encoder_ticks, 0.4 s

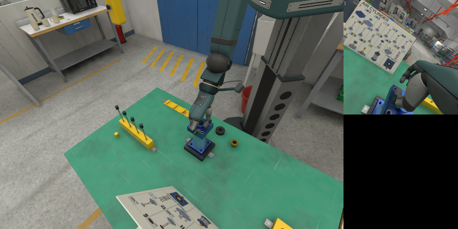R joints -48 67 96 -24 13, 442 466 175, -4 16 -99, 78 62 7, 9, tips 18 29 106, 18 62 108, 7 43 65. Torso joints 937. Base. Camera 514 822 645, 5 -69 -72, -99 4 -11
1496,2812,3135,1771,2196,9,18,29,106,18,62,108,7,43,65,937,0,0,2048

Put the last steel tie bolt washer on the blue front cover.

1523,2694,3248,1776,2169,7,18,31,106,18,63,107,6,44,73,937,0,0,2048
